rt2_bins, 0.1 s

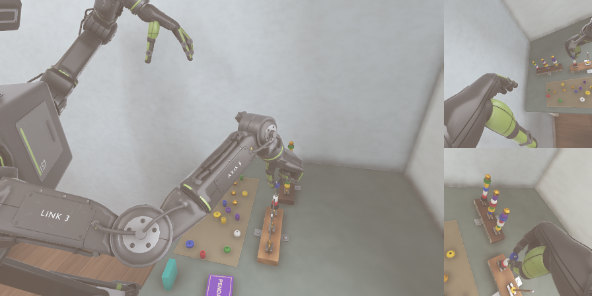R 662 -111 133, -6 16 -99, 98 17 -3, 5, tips 15 32 125, 16 60 126, 6 44 70, -10 40 62, -21 39 56. L 425 142 438, 0 0 -100, -100 0 0, 96, tips 15 12 123, 21 -106 124, 4 -106 125, -13 -107 122, -28 -104 102. Base. Camera 393 -632 544, 19 86 -47, 97 -24 -4

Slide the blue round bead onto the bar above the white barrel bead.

0 128 128 120 128 128 128 254 128 128 128 128 128 128 128 128 128 128 128 128 128 128 128 128 128 128 128 128 128 0 128 128 128 128 128 128 128 128 128 128 128 128 128 128 128 128 128 128
